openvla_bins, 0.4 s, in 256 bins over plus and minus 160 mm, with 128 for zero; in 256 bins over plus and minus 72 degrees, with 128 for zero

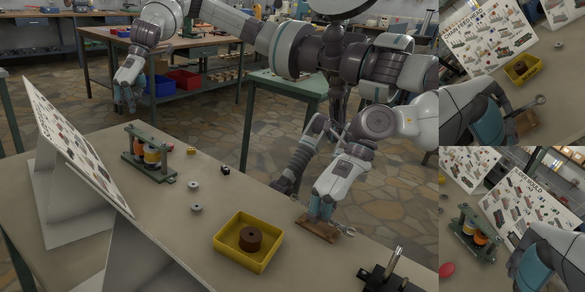R -294 -127 996, -7 88 47, -45 39 -80, 0, tips 30 54 100, 26 59 154, 8 55 93. L 247 176 724, -4 87 49, 66 -34 67, 0, tips 24 -44 132, 28 -72 135, 8 -55 80. Base. Camera 514, 7 -88 -47

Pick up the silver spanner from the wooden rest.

128 128 128 128 128 128 0 128 128 128 128 128 128 128 128 128 128 126 127 128 128 128 0 128 128 128 128 128 128 128 128 128 128 128 128
